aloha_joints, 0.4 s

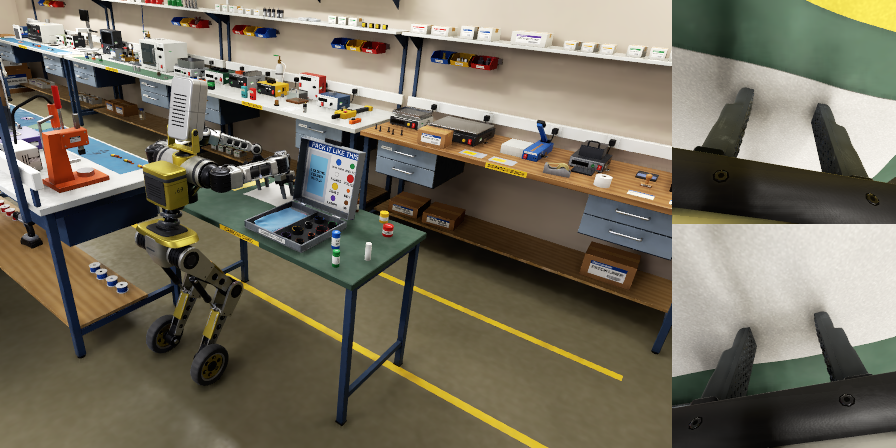R joints 91 13 -104 58 88 -89 -46, 564 -139 16, 0 -24 -97, 100 1 0, 51. L joints 98 12 -117 59 122 -63 129, 560 42 16, 0 -24 -97, 100 1 0, 50. Torso joints 315. Base. Camera -1198 -1712 1019, 73 52 -44, 60 -80 5
[1.704, 0.201, -2.049, 1.029, 2.127, -1.108, 2.245, 0.46, 1.592, 0.226, -1.815, 1.007, 1.539, -1.549, -0.798, 0.46, 0.315, 0.000, 0.000, 0.000]

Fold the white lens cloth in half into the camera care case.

[1.695, 0.198, -2.049, 1.022, 2.123, -1.103, 2.241, 0.46, 1.586, 0.225, -1.815, 1.004, 1.535, -1.543, -0.800, 0.46, 0.315, 0.000, 0.000, 0.000]
